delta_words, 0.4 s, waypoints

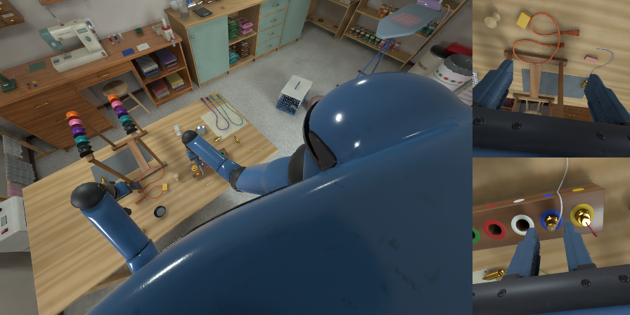R -213 824 422, 0 100 0, -85 0 -53, 33. L -459 653 178, -20 94 28, -81 0 -58, 94. Camera 937, 0 88 47, 100 0 0

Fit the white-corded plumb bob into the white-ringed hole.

R left 1 down 42 away 1 tipaway 0 L right 0
